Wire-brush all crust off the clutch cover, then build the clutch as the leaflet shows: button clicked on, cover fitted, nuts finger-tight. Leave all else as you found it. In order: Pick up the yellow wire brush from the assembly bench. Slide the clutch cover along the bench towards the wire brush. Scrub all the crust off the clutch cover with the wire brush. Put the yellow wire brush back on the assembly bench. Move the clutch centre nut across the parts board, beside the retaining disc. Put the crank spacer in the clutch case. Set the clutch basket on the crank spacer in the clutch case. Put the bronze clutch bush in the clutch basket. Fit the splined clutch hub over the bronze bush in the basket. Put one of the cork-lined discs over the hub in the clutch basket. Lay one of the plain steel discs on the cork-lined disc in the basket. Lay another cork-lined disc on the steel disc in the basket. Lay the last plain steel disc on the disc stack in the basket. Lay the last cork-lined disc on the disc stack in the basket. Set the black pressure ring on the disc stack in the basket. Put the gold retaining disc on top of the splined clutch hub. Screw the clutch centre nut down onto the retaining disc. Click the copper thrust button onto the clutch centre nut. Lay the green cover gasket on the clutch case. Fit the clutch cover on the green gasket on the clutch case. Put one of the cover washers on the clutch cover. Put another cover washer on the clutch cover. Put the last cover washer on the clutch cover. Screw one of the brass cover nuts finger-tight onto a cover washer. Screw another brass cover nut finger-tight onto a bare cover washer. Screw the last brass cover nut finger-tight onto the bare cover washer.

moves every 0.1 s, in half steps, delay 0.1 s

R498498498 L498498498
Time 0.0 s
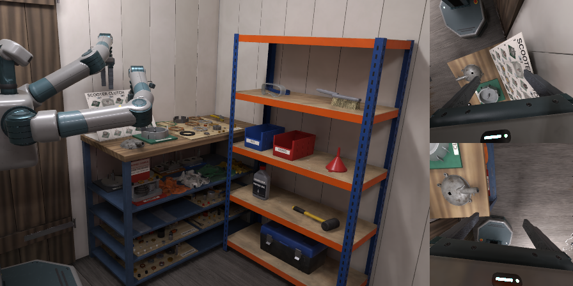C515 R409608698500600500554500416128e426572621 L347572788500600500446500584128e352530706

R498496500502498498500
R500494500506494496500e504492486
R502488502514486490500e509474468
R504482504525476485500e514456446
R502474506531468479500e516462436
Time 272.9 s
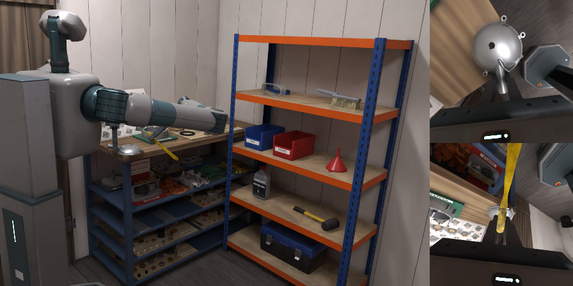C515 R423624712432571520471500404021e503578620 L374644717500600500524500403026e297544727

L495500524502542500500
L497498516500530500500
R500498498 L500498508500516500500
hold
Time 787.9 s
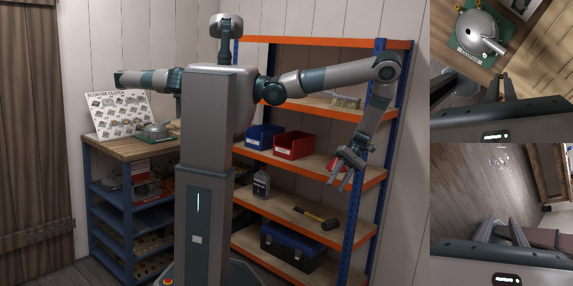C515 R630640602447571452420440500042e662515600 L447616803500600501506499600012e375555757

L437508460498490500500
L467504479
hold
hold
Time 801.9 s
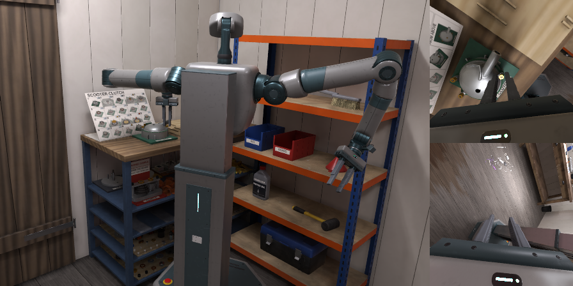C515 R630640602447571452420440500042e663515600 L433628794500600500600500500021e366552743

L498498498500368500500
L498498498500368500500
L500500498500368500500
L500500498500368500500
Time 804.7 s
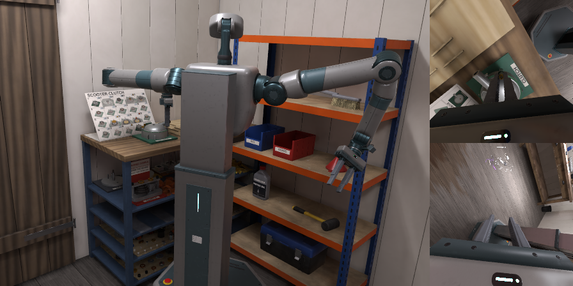C515 R630640602447571452420440500042e662515600 L434628794500600500518500402012e366552743

L498500498500632500500
L498500498500632500500
L498500498500632500500
L498500498500632500500
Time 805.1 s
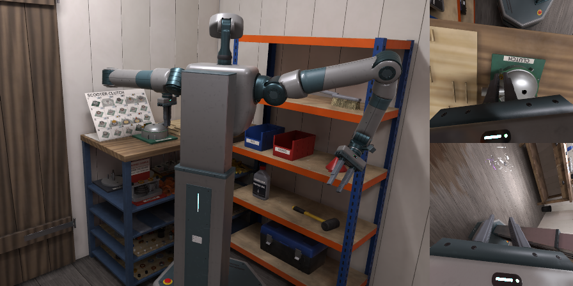C515 R630640602447571452420440500042e662515600 L434628794500600500439500421012e366552743

L498500498500630500500
L498500498500630500500
L498500500500632500500
L498500500500624500500
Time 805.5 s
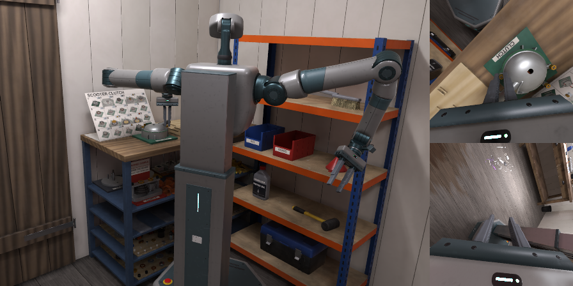C515 R630640602447571452420440500042e662515600 L434628794500600500400500492012e366552743

L498500500500586500500
hold
hold
hold
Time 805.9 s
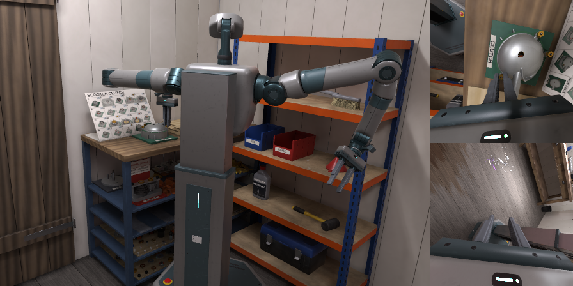C515 R630640602447571452420440500042e662515600 L433628794500600500412500548012e366553743

hold
L498500498500500500514
L498500498500500500509
hold
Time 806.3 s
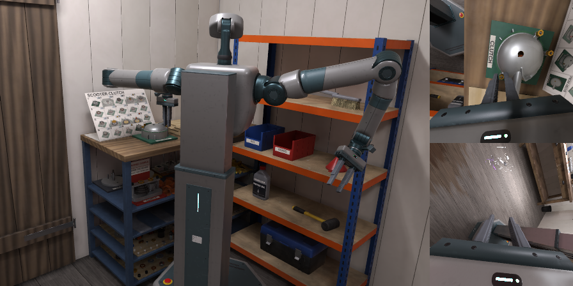C515 R630640602447571452420440500042e662515600 L434628793500600499413501549024e366553743

hold
L496500500502476500500
L496498500502432500500
L496498498500392500500
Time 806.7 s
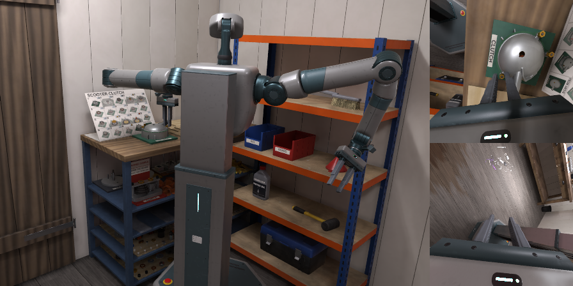C515 R630640602447571452420440500042e662515600 L434628794500600500409500541021e366552743

L496500496498374500500
L498500496500370500500
L500500498500368500500
L500500498500368500500
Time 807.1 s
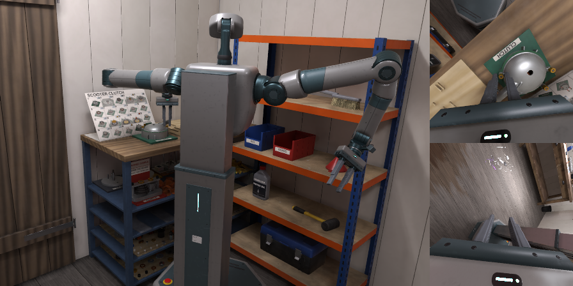C515 R630640602447571452420440500042e662515600 L433628794500600500406500465021e366553743

L500500498500368500500
L498500498500368500500e498494502
L498500498500368500500
L498498498500368498500
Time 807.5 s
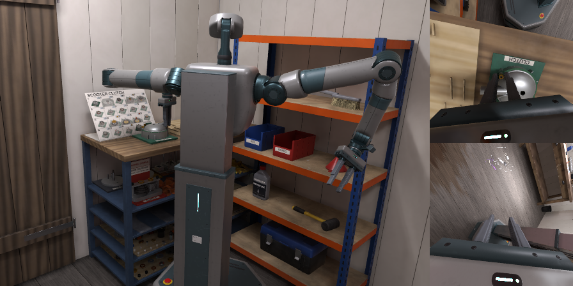C515 R630640602447571452420440500042e662515600 L433628794500600499463499407021e366553743

L500498498500370498500
L500498498500370500500
L500498500500370500500
L500498500500368500500
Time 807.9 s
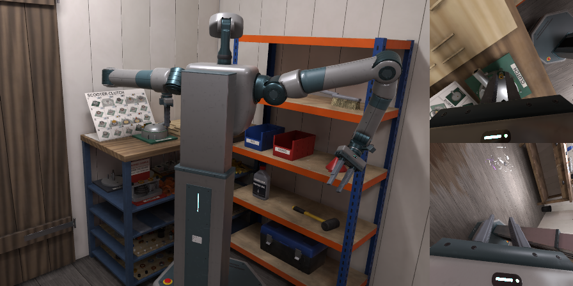C515 R630640602447571452420440500042e662515600 L433628794500600499544499410021e366552743

L498498498502368500500
L498500498500368500500
L498500496500368500500
L498500496500368500500
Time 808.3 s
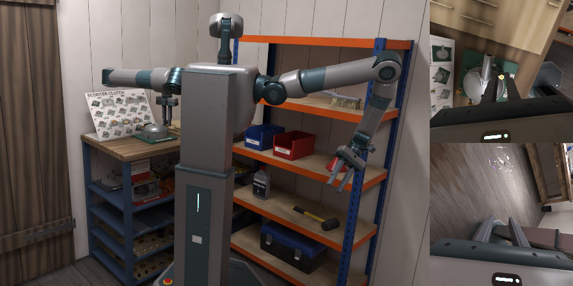C515 R630640602447571452420440500042e662515600 L433628794501600500596500472021e366552743

L498500498500370500500
L500500500500370500500
L500500498500368500500
L500500496500368500500
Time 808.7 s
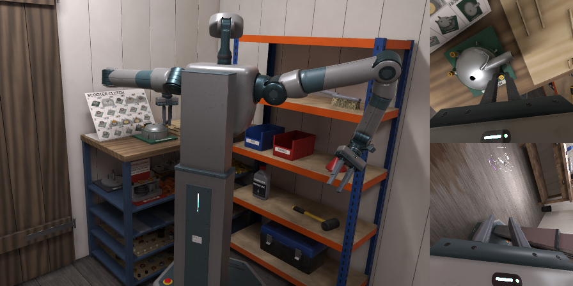C515 R630640602447571452420440500042e662515600 L433628794500600501586500552021e366552743

L498500496500368500500
L498500498500370500500
L498500498500386500500
L500500500500428500500
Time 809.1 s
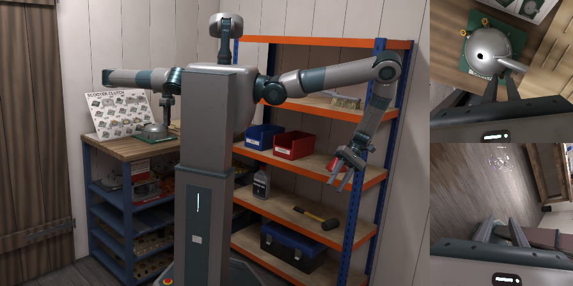C515 R630640602447571452420440500042e662515600 L433628794500600500520500598021e366552743

L500500500500468500479
hold
hold
hold
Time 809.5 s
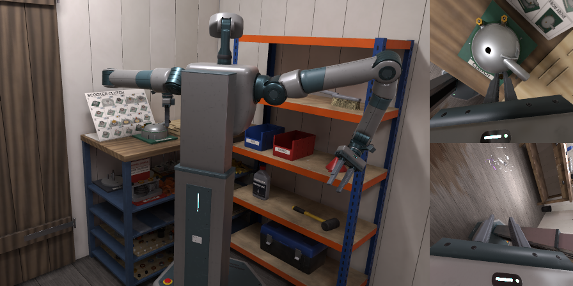C515 R630640602447571452420440500042e662515600 L433628794500600500498500600012e366553743

L498500498500518500500
L498500498500560500500
L498500498500602500500
L500500498500624500500
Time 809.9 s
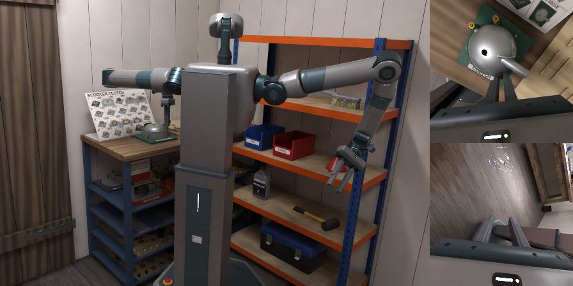C515 R630640602447571452420440500042e662515600 L433628794500600500520500598012e366553743

L500500498500630500500
Re500500502 L500500498500630500500e500492500
L500500498500632500500
L498500498500634500500
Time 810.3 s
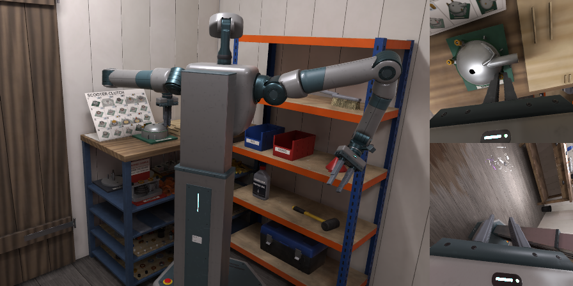C515 R630640602447571452420440500042e662515600 L433628794500600500584500555012e366553743

L498500498500636500500
L498500498500632500500
L498500498500632500500
L498500498500632500500
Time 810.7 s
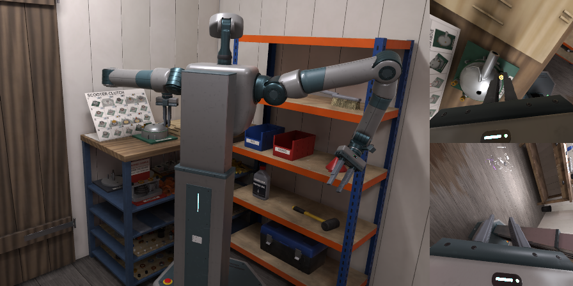C515 R630640602447571452420440500042e662515600 L434628794500600501596500473012e366552743

L498500498500632500500
L498500498500632500500
L498500498500630500500
L498500498500630500500
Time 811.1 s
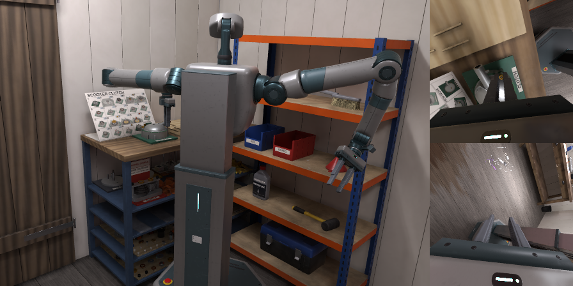C515 R630640602447571452420440500042e662515600 L434628794501600500544500410012e366552743

L498500498500632502500
L498500498500632502500
L498500498500632500500
L498500498500630500500
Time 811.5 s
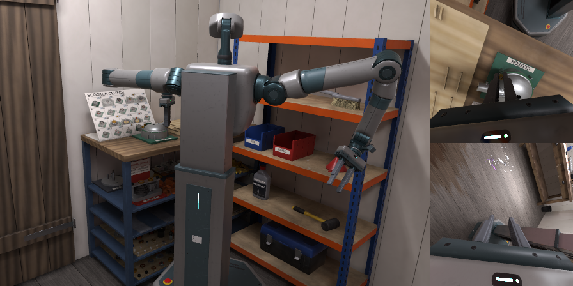C515 R630640602447571452420440500042e662515600 L434628794500600500464500407012e366552743

L498500498500632500500
L498500498500632500500
L498500498500632500500
L498500498500630500500
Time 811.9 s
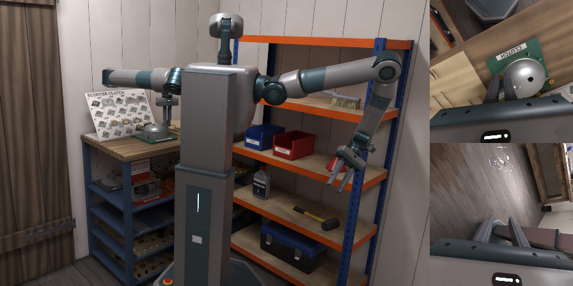C515 R630640602447571452420440500042e662515600 L434628794500600500407500464012e366552743

L498500498500630500500
L498500500500620500500
L498500500500582500500
hold
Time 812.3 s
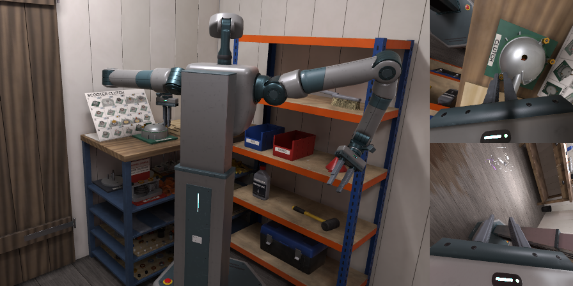C515 R630640602447571452420440500042e662515600 L433628794500600500408500540012e366553743

hold
hold
L498500498500500500514
L498500498500500500509
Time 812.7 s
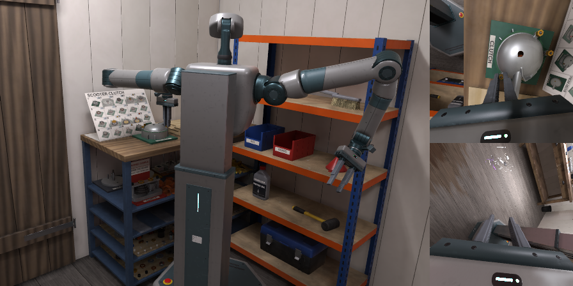C515 R630640602447571452420440500042e662515600 L433628794500600500412500548012e366553743

L494500502
L490500504502472502500
L494500502500426500500
L494498498500388500500
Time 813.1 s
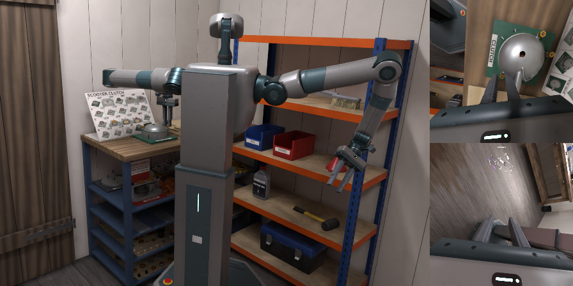C515 R630640602447570452420440500042e663515600 L434628794500600500408500540021e366553743

L494500494500372500500
L498500494500368500500
L500500496500368500500e502498506
L500502496498368500500
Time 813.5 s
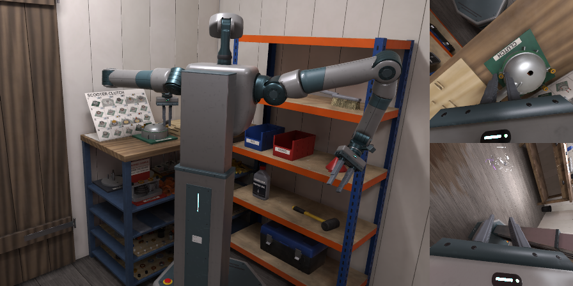C515 R630640602447571452420440500042e662515600 L433628794500600500407500463021e366553743

L498502496500368500500
L498502496500368498500
L500500498500368498500
L500498500500368498500
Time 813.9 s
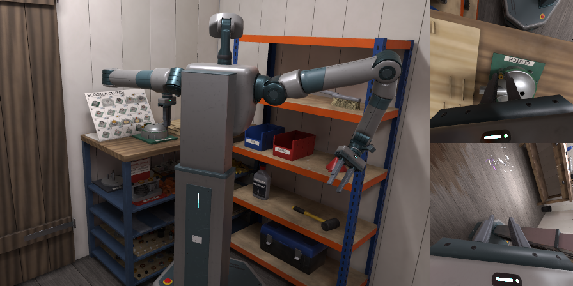C515 R630640602447571452420440500042e662515600 L433628794500600500465500406021e366552743

L500498500500368500500
L500500498500370500500
L500498498500370500500
L498498498500368500500
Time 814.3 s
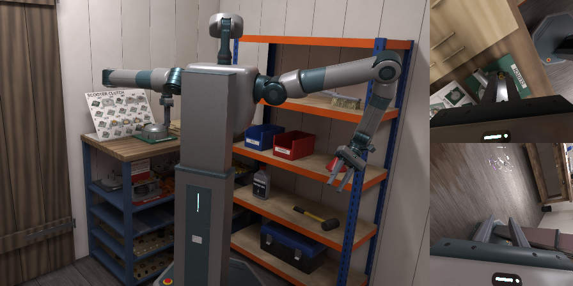C515 R630640602447571452420440500042e662515600 L434628794500600499546499411021e366552743

L498498498500368500500
L498500498500368500500
L498500496500370500500
L496502496500368500500
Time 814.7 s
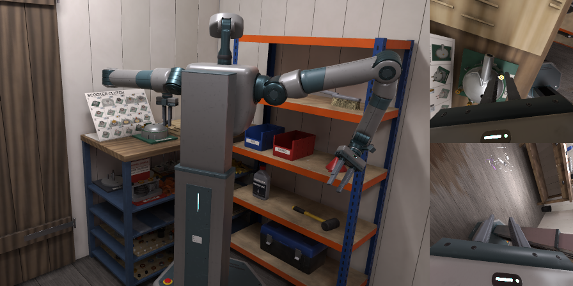C515 R630640602447571452420440500042e662515600 L434628794501600500597499474021e366552743

L498502496500368500500
L498500498500368500500
L498500496500370500500
L498502496500368500500e500496504
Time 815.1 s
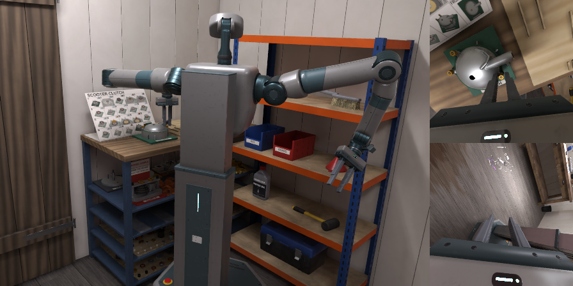C515 R630640602447571452420440500042e662515600 L433628794500600500584500554021e366552743

L498502496500368500500
L500502498500368500500
L500500498500390500500
L500500498500434500500
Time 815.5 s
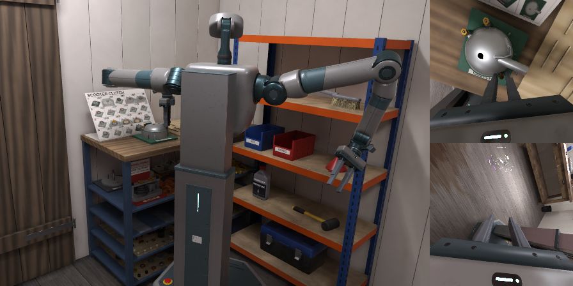C515 R630640602447571452420440500042e663515600 L433628794499600501518500598021e366552743

L500500498500472500479
hold
hold
hold
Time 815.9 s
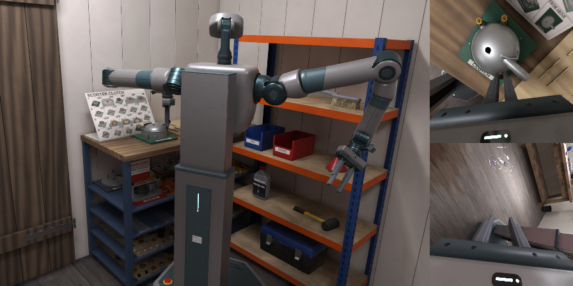C515 R630640602447571452420440500042e663515600 L433628794499600501498499600012e366552743

L498498498500522498500
L498500498500566500500
L498500498500604500500
L498500498500624500500
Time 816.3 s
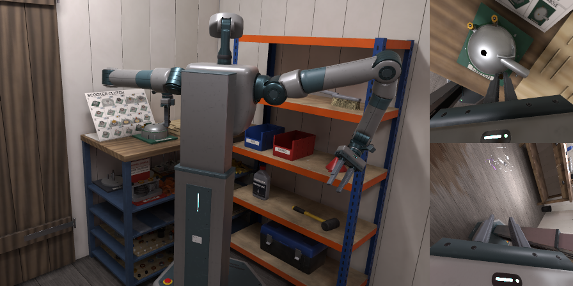C515 R630640602447571452420440500042e663515600 L433628794500600500522500598012e366552743

L498500498500630500500
L498500498500630500500
L498500498500630500500
L498500498500632500500
